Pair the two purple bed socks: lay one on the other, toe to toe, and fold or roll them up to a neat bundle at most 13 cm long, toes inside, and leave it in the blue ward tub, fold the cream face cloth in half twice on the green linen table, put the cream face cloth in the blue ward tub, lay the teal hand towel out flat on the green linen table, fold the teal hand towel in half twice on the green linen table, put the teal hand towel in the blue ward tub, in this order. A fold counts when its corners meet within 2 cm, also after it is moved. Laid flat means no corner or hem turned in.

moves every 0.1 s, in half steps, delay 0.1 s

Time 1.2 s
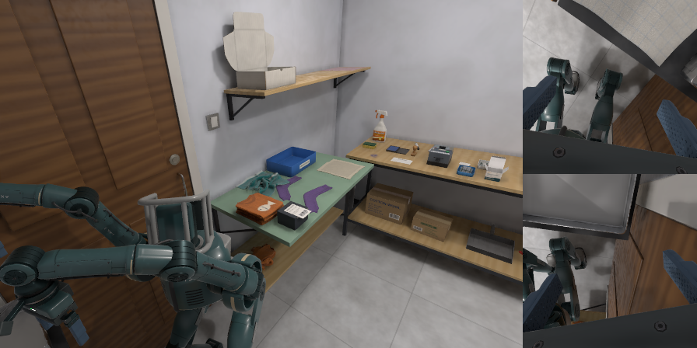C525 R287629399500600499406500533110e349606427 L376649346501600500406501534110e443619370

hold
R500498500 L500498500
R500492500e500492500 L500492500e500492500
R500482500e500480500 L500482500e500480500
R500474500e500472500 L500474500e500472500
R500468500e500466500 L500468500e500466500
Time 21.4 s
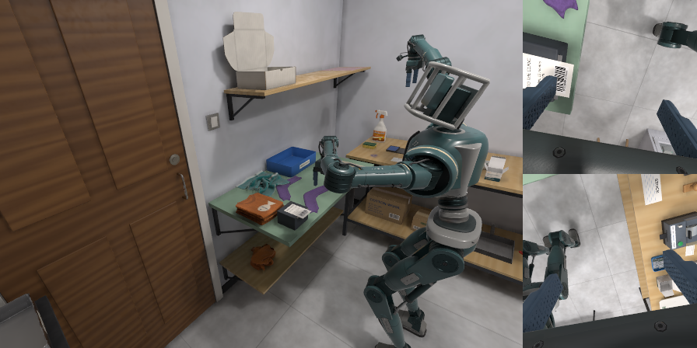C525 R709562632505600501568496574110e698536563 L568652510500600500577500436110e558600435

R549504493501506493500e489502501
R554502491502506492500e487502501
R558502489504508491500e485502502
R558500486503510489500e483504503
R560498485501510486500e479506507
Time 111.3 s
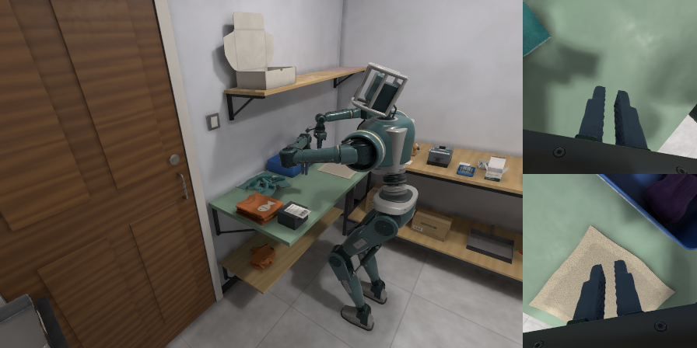C525 R592669675500600501476499597012e667606672 L555675597501600500586500450012e526619527

R502514474500444500500
R498514476499444498500
R495516475499444498500
R495518475500444500500e493502499
R496516480500446500500e493500499
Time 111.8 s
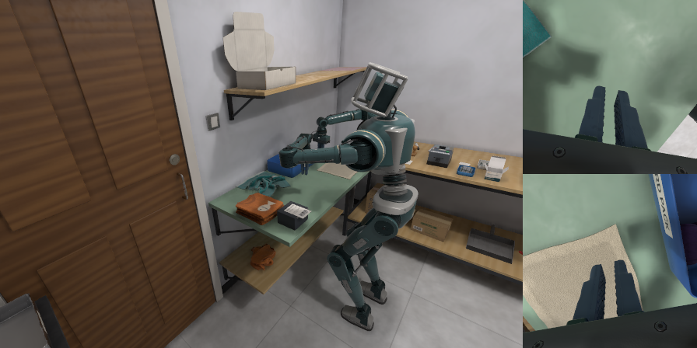C525 R593673667500600500429500570012e667609673 L555675597500600500586500450012e526619527

R498510488500466500500e496502500
R500504496500488500500e497502499
hold
R500500500
hold
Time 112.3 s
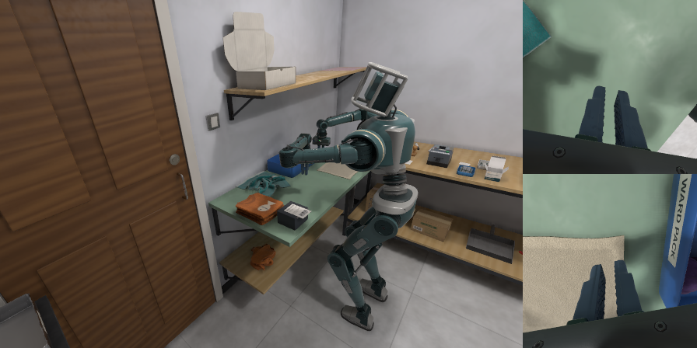C525 R592675664500600500413500549012e666609672 L556675597500600500586500450012e526618527

B500497498
B499492495
B498487492
B498481488
B497476485
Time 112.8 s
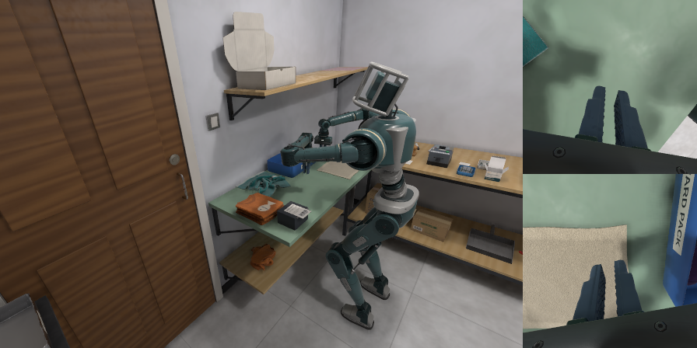C525 R598675667500600500414500551012e670609674 L559675601501600500585500448012e528618531

B497472483
B496469481
B496467479
B495465478
B495465478
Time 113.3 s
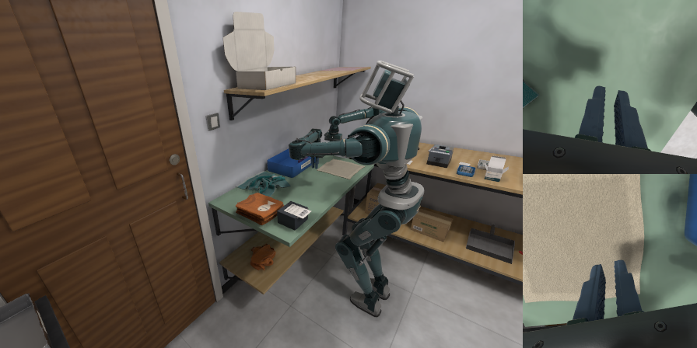C525 R619675682500600500418500557012e691609683 L576675619501600500581500442012e539618550

B495466478
B496468479
B497470481
B497473483
B497477486
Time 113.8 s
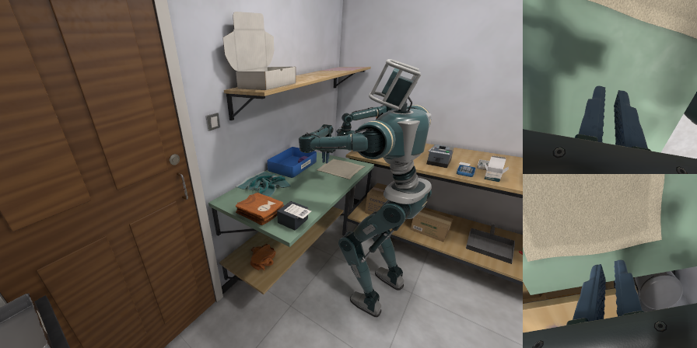C525 R644675696500600500423500563012e716609691 L596675636500600500577500436012e554618571

B498482489
B498488492
B499494495
hold
hold
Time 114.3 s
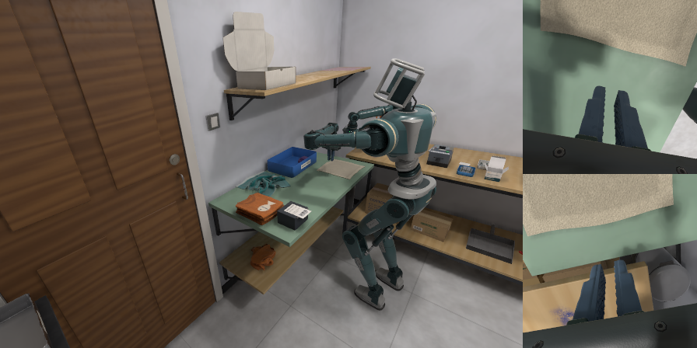C525 R655675701500600500425500566012e729609694 L605675643500600500574500433012e562618581

hold
hold
hold
R469516510499500498524 L485518531499500498524
R438534521496500497500 L471534564
R426542523496500497500 L467540576496500497500
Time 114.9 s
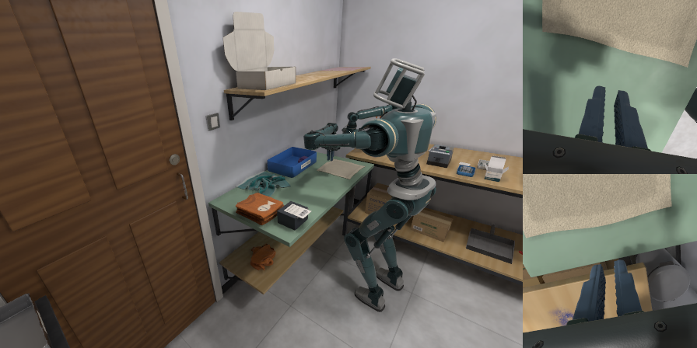C525 R652677702500600500425500566014e725610695 L603676645501600500574499433014e563619582

R427538525498502497500 L468540575496500497500
R430536523498502497500 L471538571499500498500
R432540522 L469542568499500498500
R446548518499500498500 L474548556499500498500
R466552512499500498500 L485550538
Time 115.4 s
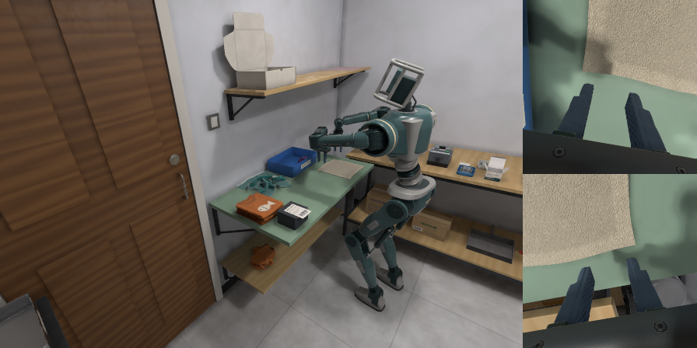C525 R632688708503600497426505567036e701617692 L594688665504600496575495434036e572625595

R481552506 L491550521
R490550503e480520488 L496548509
R498548501 L498548501500500500500
R500544500 L500544500
R500528500 L500528500
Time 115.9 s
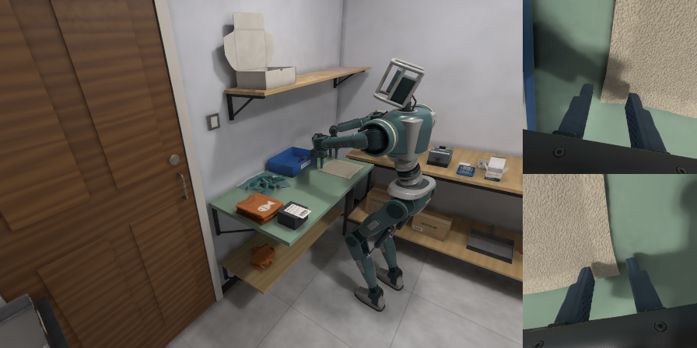C525 R627702709504600496426506567036e692624688 L592701671504600496574494434036e579631600

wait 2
L500504500
R500504500
R500506500 L500506500
R500508500
L500508500
R500508500
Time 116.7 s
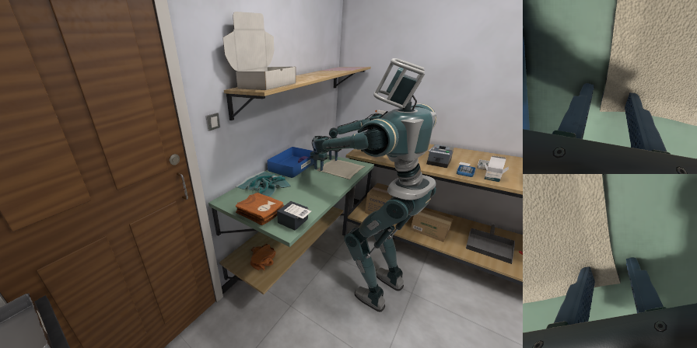C525 R627705709504600496426506567036e691626687 L592704671504600496574494433036e581633600

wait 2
R505508497500500500464 L504508495500500500464
R510504490 L510506490
R514504488 L512504489
R512504489 L510506490
R510506492 L509508491
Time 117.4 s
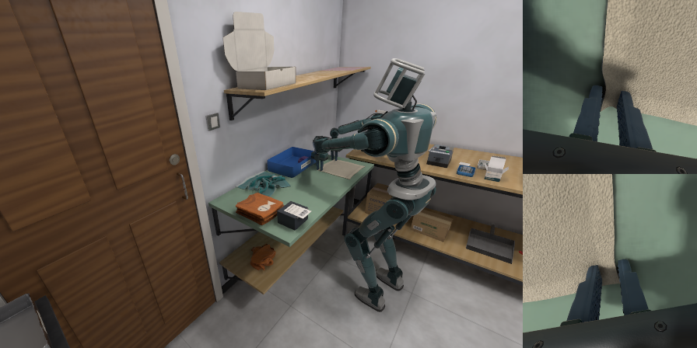C525 R628705708504600496426506567016e694626688 L594704669505600496574494433013e579633599

R507510496
hold
hold
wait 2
R515480490503500501500 L508474489502500503500
R525446479505500504500 L519442480505500509500
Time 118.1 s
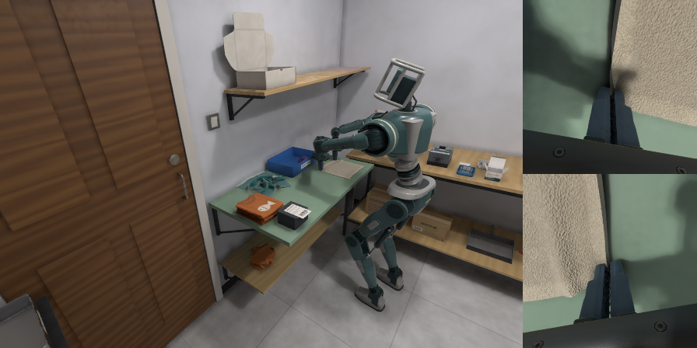C525 R629704707503600497426505567004e695625689 L595704668504600497574495433003e579633598

R530432472507500508500 L527432474505500509500
R533432465507500508500 L530438467507500508500
R538442461506500506500 L532446464507500508500
R540450457506500506500e559466508 L538454461506498506500
R545460452507500508500 L542464456507498508500
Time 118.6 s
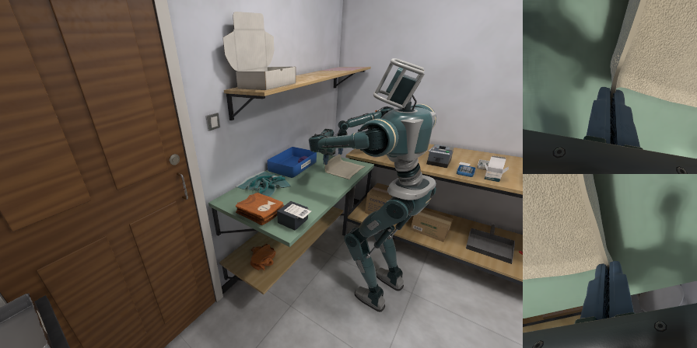C525 R637688699498600503425496566002e712616694 L602688661497600503574504433003e571626592

R549472448508498510500 L547474453508500510500
R552486446509498511500 L548488450509500511500e493492495
R552498446510500513500 L548498450511500512500
R551510447511500512500e555500492 L548510450511500512500
R549522448510498510500 L546520451510500513500
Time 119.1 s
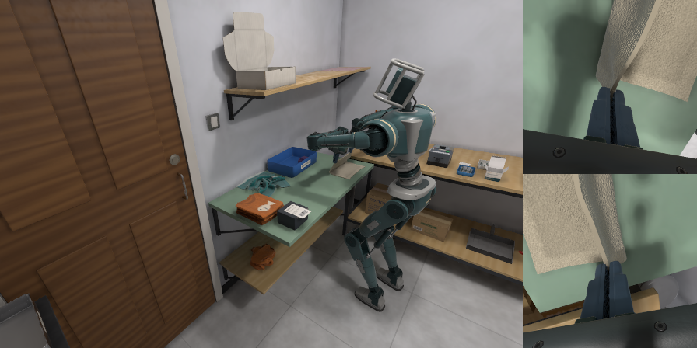C525 R651681685488599511426483565002e730613694 L615683648487599511574517435002e568624589

R545532452509498511500 L542528456510500513500
R540538457510500513500 L539534463510500510500
R534542463510500510500 L533540468510500510500
R526542469508498510500 L526540472508500510500
R514526483 L515526485505500504500
